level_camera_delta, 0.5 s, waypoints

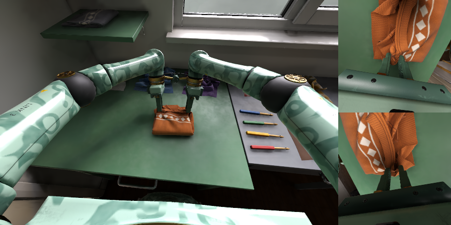R 93 464 349, -11 91 -41, 2 41 91, 21. L -44 463 355, 7 90 -42, -9 -41 -91, 21. Base. Head 3 55. Camera 1263, 0 82 57, 100 0 0

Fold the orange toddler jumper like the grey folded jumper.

R500497502500500500499 L499497502500500500499 B500500500
